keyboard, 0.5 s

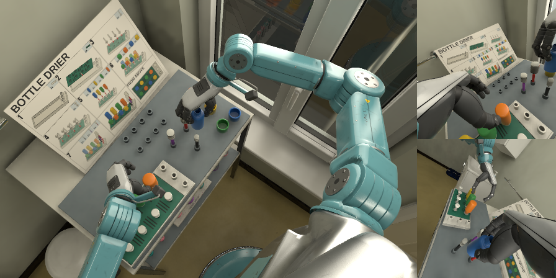R -23 865 397, -2 100 -8, -93 -5 -37, 29, tips 15 23 125, 21 66 126, 4 67 125. L -172 881 230, 29 93 24, 67 -2 -74, 52, tips 15 -13 125, 21 -80 125, 4 -80 125. Base. Camera 1035, 1 93 36, 100 -1 0

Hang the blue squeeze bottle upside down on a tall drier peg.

R> a43 r17 s30 k17 e7 j4 x15 L> a33 r23 s16 i12 q6 l16
